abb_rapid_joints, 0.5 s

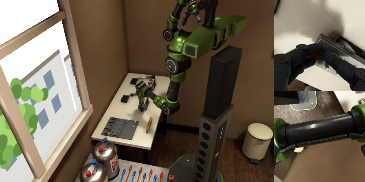R joints -5 79 126 -4 115 2, 275 -197 1626, 0 0 -100, 100 0 0, 126, tips 0 -75 146, 12 74 147, -12 74 147. L joints -9 2 94 18 -61 151, 527 125 954, -2 1 -100, 83 -56 -3, 6, tips 0 13 145, 12 -7 147, -12 -12 146. Torso joints 815. Base. Camera -663 1274 2261, 60 -56 -58, -71 -70 -5
T_ROB_R: MoveAbsJ [-5.2,79.2,126.1,-3.7,114.7,2.4], vmax, fine, tool0;
T_ROB_R: g_MoveTo 126.1;
T_ROB_R: Set_thumb [0.0,-74.8,145.6];
T_ROB_R: Set_index [11.5,73.6,146.7];
T_ROB_R: Set_middle [-11.5,73.6,146.7];
T_ROB_L: MoveAbsJ [-8.6,1.9,93.8,17.7,-61.0,150.9], vmax, fine, tool0;
T_ROB_L: g_MoveTo 5.9;
T_ROB_L: Set_thumb [0.0,13.2,145.3];
T_ROB_L: Set_index [11.5,-7.2,146.8];
T_ROB_L: Set_middle [-11.5,-12.3,146.4];
Set_torso [815.3];
Set_base [0.0,0.0,0.0];

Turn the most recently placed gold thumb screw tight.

T_ROB_R: MoveAbsJ [-5.5,79.2,126.1,-3.9,114.7,2.6], vmax, fine, tool0;
T_ROB_L: MoveAbsJ [-4.0,9.4,84.3,38.1,-88.4,98.0], vmax, fine, tool0;
T_ROB_L: g_MoveTo 0.0;
T_ROB_L: Set_thumb [0.0,-4.9,137.3];
T_ROB_L: Set_index [11.5,3.4,140.9];
T_ROB_L: Set_middle [-11.5,2.1,141.5];
Set_base [0.1,-0.1,0.0];
